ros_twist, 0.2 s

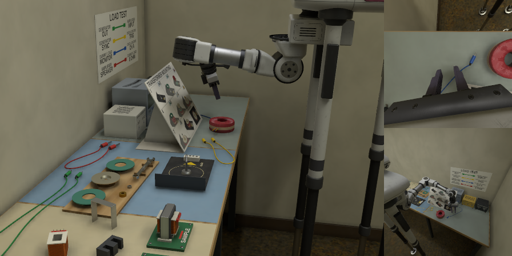R 526 -378 112, -26 -24 -93, -29 94 -16, 28. Base. Camera 307 1622 640, 16 -93 -33, -99 -17 1

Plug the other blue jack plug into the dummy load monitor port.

twist: {linear: {x: -0.031, y: 0.047, z: -0.042}, angular: {x: 0.15, y: 0.14, z: -0.67}}
gripper: {position: 0.028}
cmd_vel: {linear: {x: 0.000, y: 0.000}, angular: {z: 0.00}}
